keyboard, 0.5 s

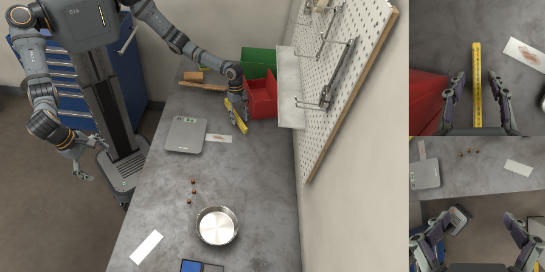R -352 763 545, 37 92 11, -24 20 -95, 106. L 165 972 952, 15 91 -38, -93 0 -37, 50. Camera 1003, 0 76 66, 100 0 0

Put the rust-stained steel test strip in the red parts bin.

L> a5 r47 s16 q9 l1 z10
